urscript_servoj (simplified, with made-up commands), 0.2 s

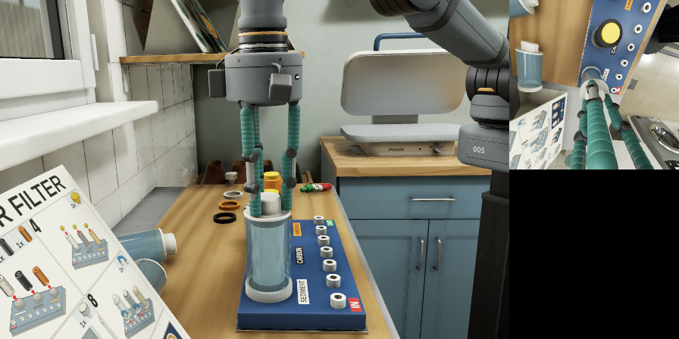R joints -16 22 52 47 -30 98 32, 691 0 1024, 0 0 -100, -92 -40 0, 38. Torso joints 793. Base. Camera 982 476 1207, -48 -84 -24, -86 50 -3
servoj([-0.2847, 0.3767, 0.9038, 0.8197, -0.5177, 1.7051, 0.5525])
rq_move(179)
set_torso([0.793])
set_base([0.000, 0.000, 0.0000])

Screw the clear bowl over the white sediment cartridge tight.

servoj([-0.3269, 0.4262, 0.9444, 0.7426, -0.5484, 1.7598, 0.9929])
rq_move(200)
set_base([0.000, 0.000, -0.0002])
